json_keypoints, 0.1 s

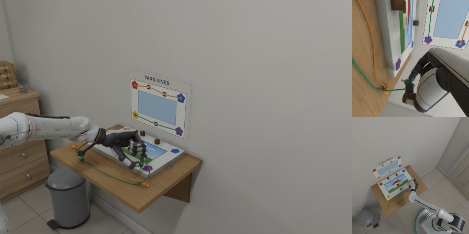R 606 -28 80, 13 -81 -57, 99 15 0, 2, tips 25 49 155, 26 80 157, 9 64 89, -15 61 80, -31 59 72. Base. Camera -66 -666 690, 75 54 -39, 60 -80 4
{"arm": {"points": [590.2, 69.6, 148.5, 594.8, -29.7, 80.3, 616.3, -26.3, 80.4], "thumb": [24.8, 49.3, 154.6], "index": [25.7, 80.5, 156.8], "middle": [9.1, 64.1, 88.7], "ring": [-14.7, 60.7, 79.9], "little": [-31.3, 59.1, 72.4]}, "base": [0.0, 0.0, 0.000]}

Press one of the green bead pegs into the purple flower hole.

{"arm": {"points": [622.6, 76.4, 127.8, 630.5, -23.6, 61.3, 650.3, -20.4, 61.8], "thumb": [25.8, 57.7, 150.7], "index": [27.1, 72.9, 152.7], "middle": [9.1, 64.2, 88.6], "ring": [-15.0, 60.9, 79.4], "little": [-30.5, 58.8, 73.0]}, "base": [0.0, 0.1, 0.000]}
